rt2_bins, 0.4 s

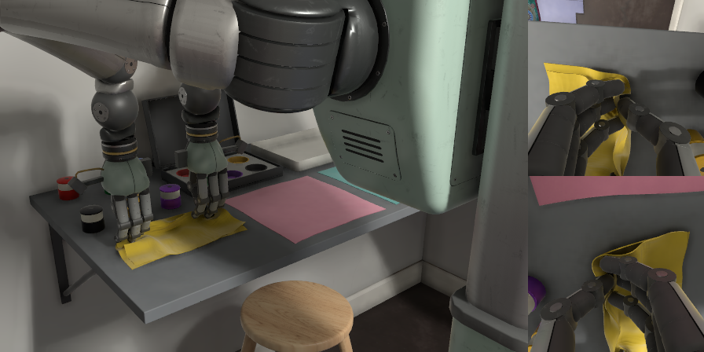R 522 60 29, 0 0 -100, -100 1 0, 0, tips 0 -11 145, 23 -6 141, 0 6 148, -23 -4 144. L 522 224 29, 0 -1 -100, 100 -1 0, 0, tips 0 10 145, 23 -1 142, 0 -7 148, -23 4 144. Base. Camera -349 582 479, 74 -57 -35, -61 -79 -1

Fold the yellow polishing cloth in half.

0 136 128 125 128 128 128 255 128 128 128 128 128 128 128 128 128 128 128 128 136 128 125 128 128 128 255 128 128 128 128 128 128 128 128 128 128 128 128 128 128 128
